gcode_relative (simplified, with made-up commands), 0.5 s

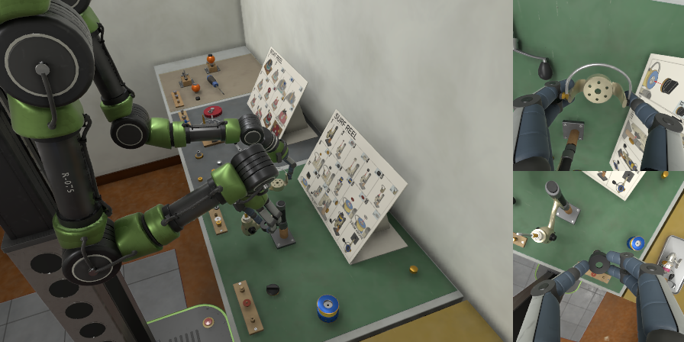R 376 -145 1028, 27 2 -96, 52 -84 13, 24, tips 0 -21 145, 12 20 147, -12 20 147. L 517 176 866, 0 0 -100, 100 2 0, 69, tips 0 44 145, 12 -42 147, -12 -42 147. Base. Camera 217 -796 1725, 18 76 -62, 94 -31 -10

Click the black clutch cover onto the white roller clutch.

T1 G91 G1 X-18.4 Y107.9 Z-21.5 A-2.4 B12.0 C7.5 S9.4
T2 G91 G1 X0.0 Y0.0 Z0.0 A0.0 B0.0 C0.0 S54.5
